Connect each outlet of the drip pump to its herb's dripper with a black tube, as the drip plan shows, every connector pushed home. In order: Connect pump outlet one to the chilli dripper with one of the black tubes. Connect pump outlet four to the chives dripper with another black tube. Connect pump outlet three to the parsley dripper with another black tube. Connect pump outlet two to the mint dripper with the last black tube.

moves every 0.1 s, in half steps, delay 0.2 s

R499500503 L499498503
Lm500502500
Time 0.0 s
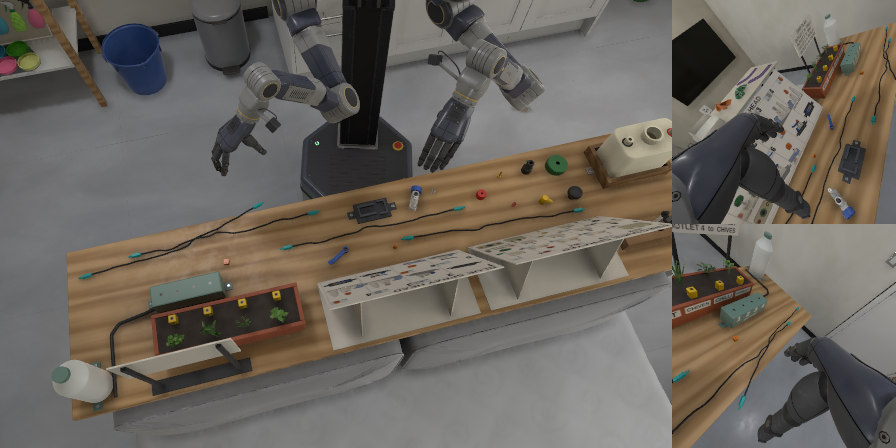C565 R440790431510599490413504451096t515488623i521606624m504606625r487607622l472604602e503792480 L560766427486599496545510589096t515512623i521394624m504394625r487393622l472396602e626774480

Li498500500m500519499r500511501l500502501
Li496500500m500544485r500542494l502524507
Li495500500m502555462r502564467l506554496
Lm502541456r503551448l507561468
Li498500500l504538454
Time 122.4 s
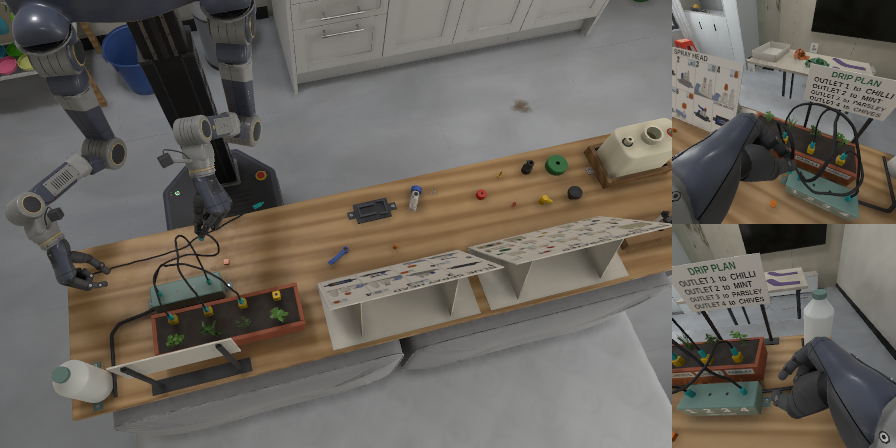C565 R355806357569573495492501400007t515532624i516563626m507544574r490540566l479539560e339807451 L418781377462578450420499559000t516460626i517445627m507455563r490458556l478458551e434803465

R479510511499516498500 L459474491500492500500t502477491i505525490
R489506508499510498500 L477484494499494503500t502476491i505526489
R496502505 L490492499t501482494i503520493
R501500502500502500500 L498498501500500500500t501487496i503516495r500500499
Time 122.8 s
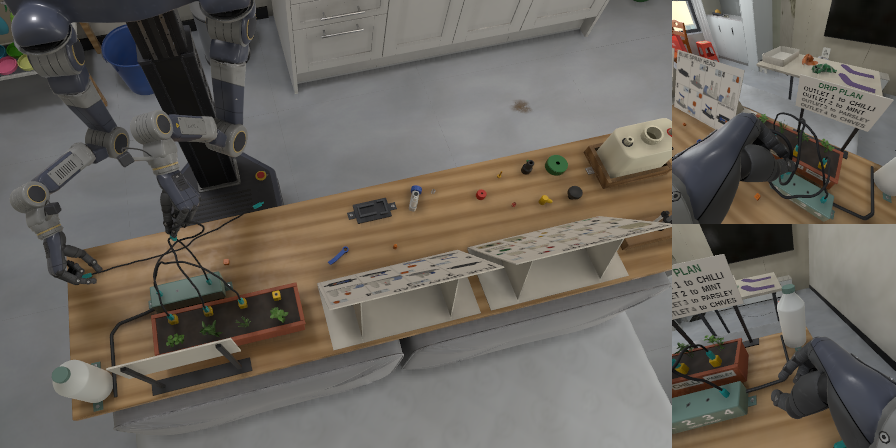C565 R347810360568571482475500403007t515532624i516563626m507544574r490540566l479539560e339810461 L405772373468578446414500551000t515460626i516445627m507455563r490457556l478458551e426795453

hold
hold
hold
hold
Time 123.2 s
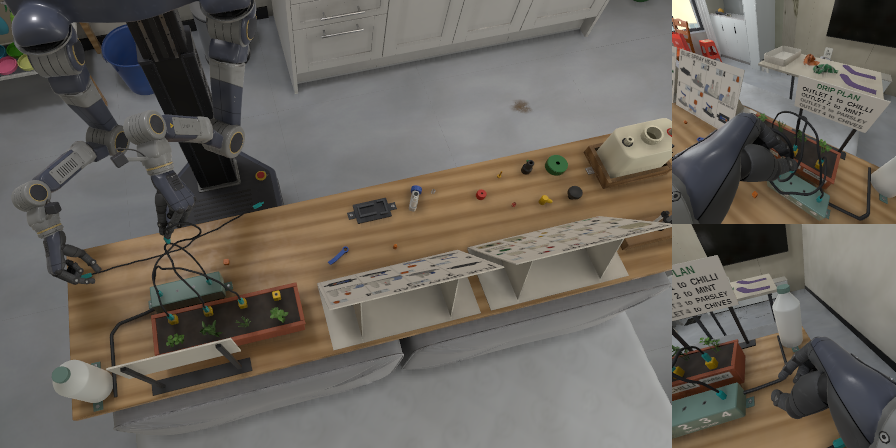C565 R347810360568570480472500404007t515532624i516563626m507544574r490540566l479539560e338810462 L404771373468578446413500550000t517460626i519445627m507455563r490457556l478458551e425794452

L504500503
R502498504
hold
hold
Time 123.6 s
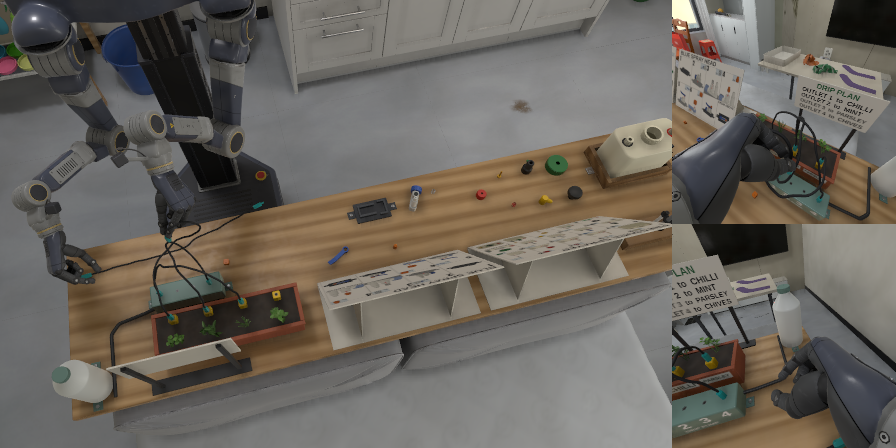C565 R347810360568570481472500404007t515532624i516563626m507544574r490540566l479539560e338810462 L404771373468578446413500550000t516460626i517445627m507455563r490457556l478458551e425794453

L501498506
L502494512496502502500
L502488521495502503500
L503480535489504506500
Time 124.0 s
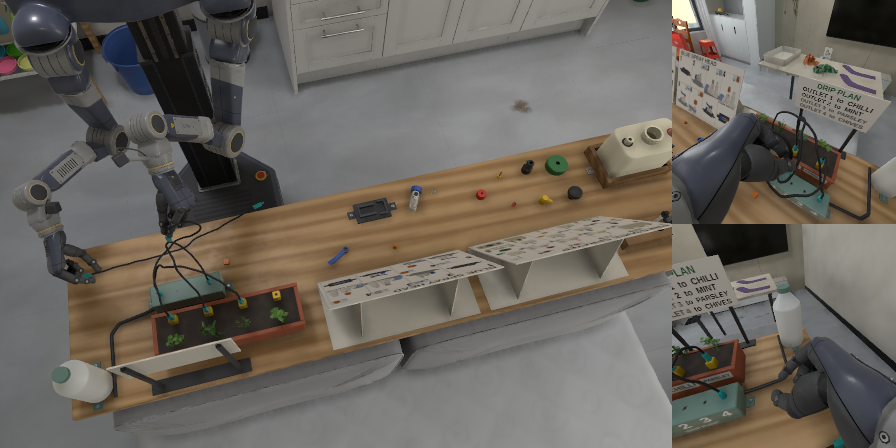C565 R347810360568570481472500404007t515532624i516563626m507544574r490540566l479539560e338810462 L404771373468577445413499550000t516460626i517445627m507455563r490457556l478458551e425794453

L501472547486506508500
L498460551483508511500
L493452547482508512500
L487446530483508511500
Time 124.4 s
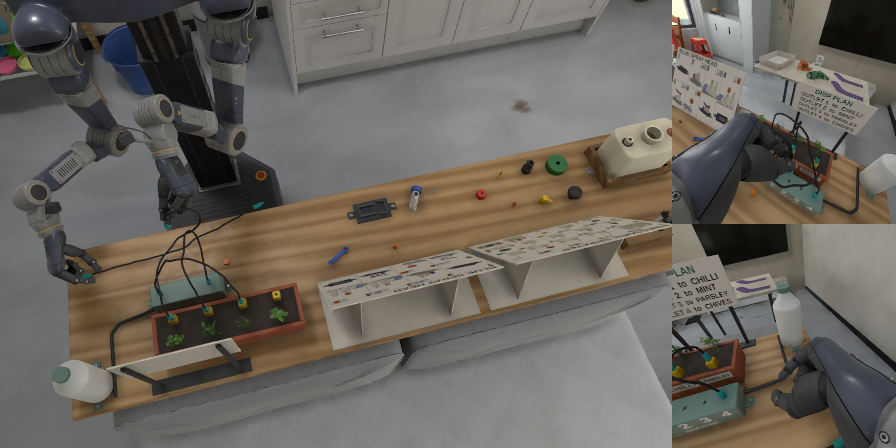C565 R347810360568570481472500404007t515532624i516563626m507544574r490540566l479539560e338810462 L404766381462571440415500553000t516460626i517445627m507455563r490457556l478458551e426797456

L478440510485508510500
L471434493487506509500e486468462
L468434483489506508500
L470438473490506507500
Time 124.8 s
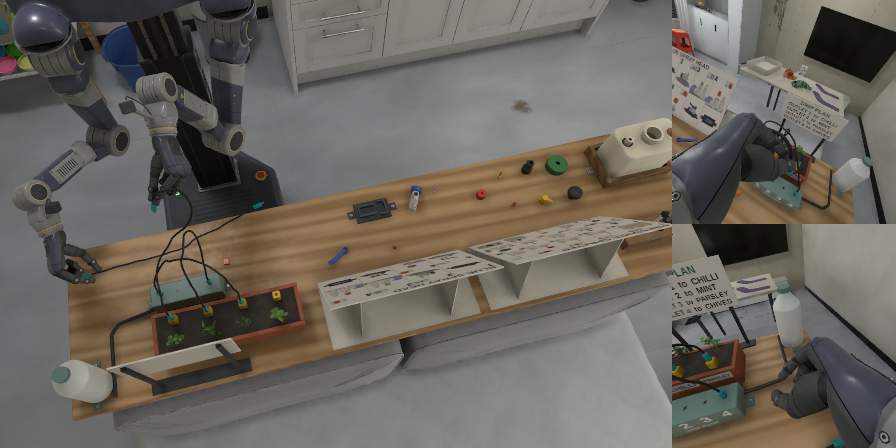C565 R347810360568570481472500404007t515532624i516563626m507544574r490540566l479539560e338810462 L400753385453559435419500558000t516460626i517445627m507455563r490457556l478458551e424796455

L471440468490504507500
L475446459492502507500
L479454452495502503500
L482462455496502502500t500485495i502517494
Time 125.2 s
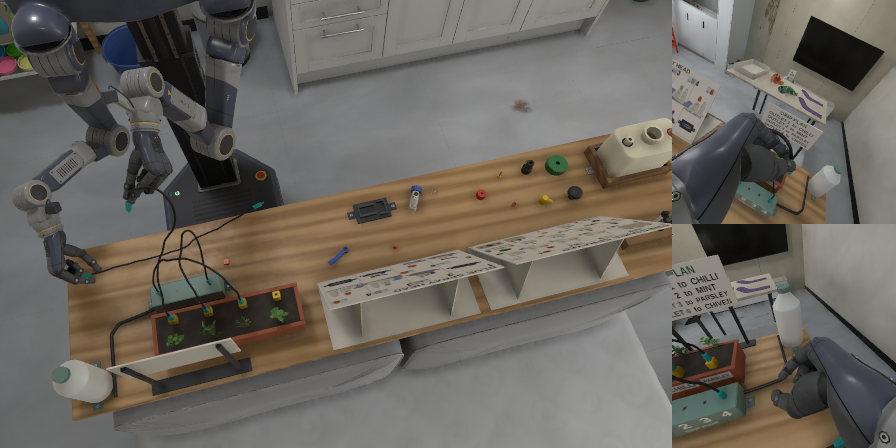C565 R347810360568570481472500404007t515532624i516563626m507544574r490540566l479539560e338810462 L392739378447552432421499561000t516460626i517445627m507455563r490457556l478458551e420787446

L488470461496500502500t500483494i502519493
L492478473t500485495i501516494
L496484484498500501500t499486496i500515495
hold
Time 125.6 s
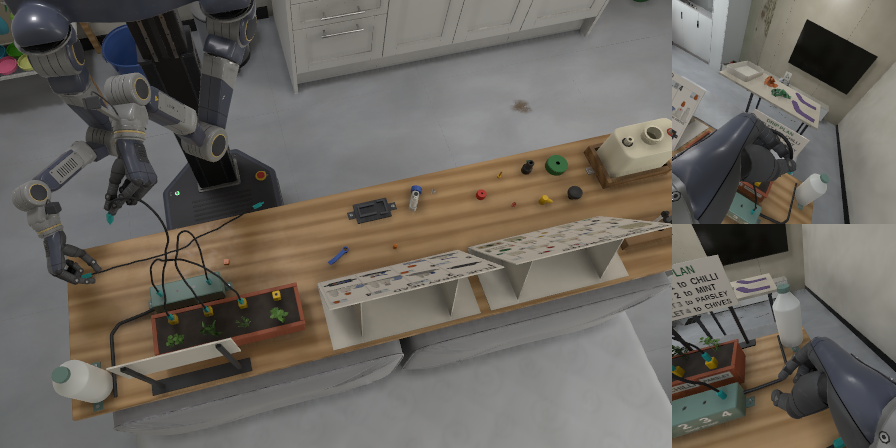C565 R347810360568570481472500404007t515532624i516563626m507544574r490540566l479539560e338810463 L388731368446549432421500562000t516460626i518445626m507455563r490457556l478458551e417779440

L501498502498500501500t501487496
hold
L502498504
hold
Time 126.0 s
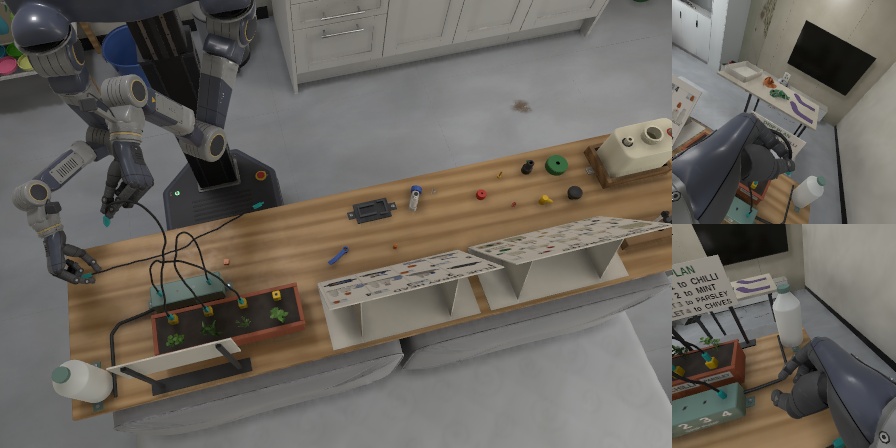C565 R347810360568570481472500404007t515532624i516563626m507544574r490540566l479539560e338810463 L388730366446549431421500562000t515459626i516444627m507455563r490457556l478458551e416777439

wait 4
L500508504502498499500
L499522507505498497500
L498542508508498493500
L495558507511496492500
L491576509515494490500
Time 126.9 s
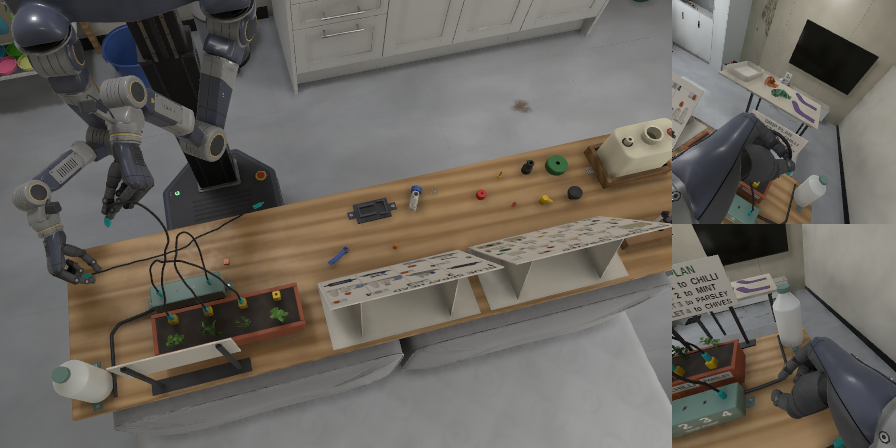C565 R347810360568570481472500404007t515532624i516563626m507544574r490540566l479539560e338810463 L387732367447550432421499561000t515460626i516444627m507455563r490457556l478458551e416778440

L490586510517494489500
L492590511517494489500
L498590508515494490500
L504590507511496492500e520534528
